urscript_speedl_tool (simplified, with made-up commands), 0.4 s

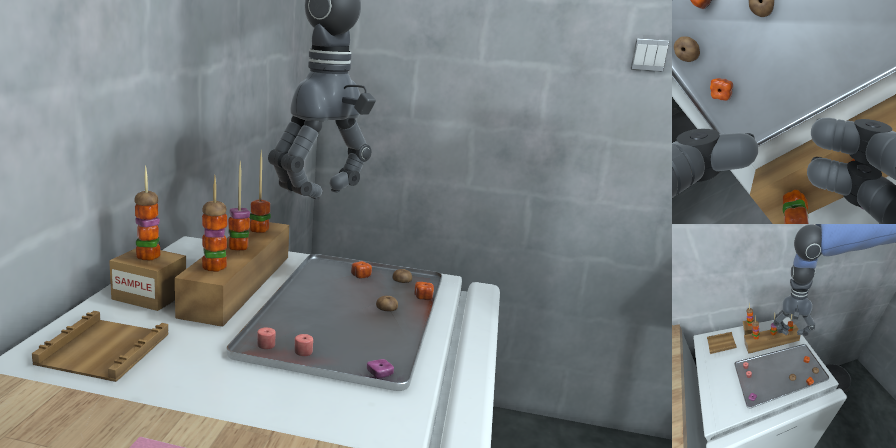R -5 262 964, 0 100 0, -75 0 -66, 34, tips 0 -29 159, 15 27 160, -15 28 160. Base. Camera 419, 2 31 95, 100 -6 0

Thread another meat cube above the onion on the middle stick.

speedl(in_tool([0.020, -0.168, 0.154, -0.01, 0.00, 0.25]), a=5)
rq_move(198)
set_thumb([0.000, 0.000, 0.000])
set_index([0.000, 0.000, 0.000])
set_middle([0.000, 0.000, 0.000])
set_base([0.000, 0.000, 0.000])
